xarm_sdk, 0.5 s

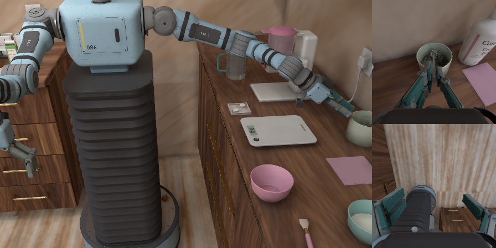R 552 -212 83, 0 0 -100, 0 -100 0, 120. L 353 774 96, 25 79 -56, 95 -31 -1, 8. Camera 1243 185 640, -84 7 -53, 9 100 -1
right.set_servo_cartesian([552.1, -211.8, 83.3, -180.0, 0.1, 0.0])
right.set_gripper_position(850)
left.set_servo_cartesian([353.1, 773.8, 96.1, -178.9, -55.9, 71.2])
left.set_gripper_position(57)

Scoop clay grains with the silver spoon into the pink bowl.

right.set_servo_cartesian([552.6, -211.8, 83.0, -180.0, 0.0, 0.0])
left.set_servo_cartesian([347.8, 755.0, 93.3, -178.9, -72.4, 70.9])
left.set_gripper_position(0)
